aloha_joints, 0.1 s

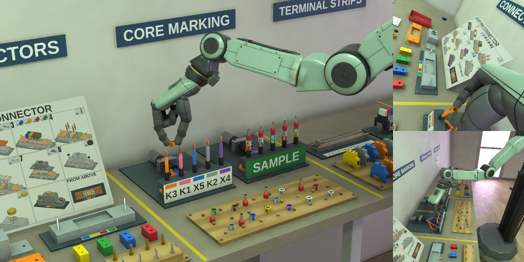R joints -18 41 57 21 -68 -32, 748 306 170, -4 3 -100, 67 75 -1, 1, tips 19 41 148, 22 69 150, 9 53 76, -14 51 68. Torso joints 761. Base. Camera -478 1261 804, 71 -60 -37, -65 -76 -3
[-0.310, 0.722, 0.997, 0.368, -1.192, -0.560, 0.01, 0.019, 0.041, 0.148, 0.022, 0.069, 0.150, 0.009, 0.053, 0.076, -0.014, 0.051, 0.068, 0.761, 0.000, 0.000, 0.000]

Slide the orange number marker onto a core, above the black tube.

[-0.317, 0.762, 0.906, 0.376, -1.132, -0.576, 0.00, 0.021, 0.057, 0.143, 0.024, 0.055, 0.145, 0.009, 0.053, 0.076, -0.014, 0.050, 0.068, 0.761, 0.000, 0.000, -0.001]
